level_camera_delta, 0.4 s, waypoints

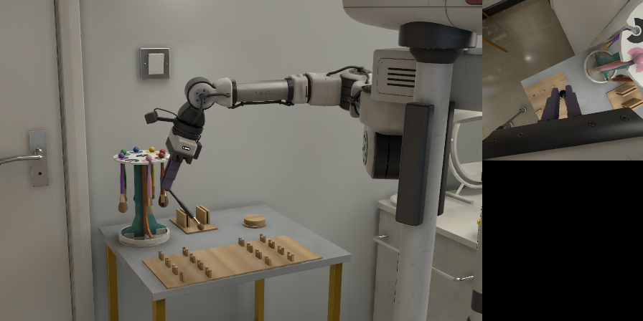R -169 381 1387, -36 93 1, -23 -10 97, 13. Camera 1377, 0 23 97, 100 -1 0

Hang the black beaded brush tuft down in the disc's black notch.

R413450528486510549487
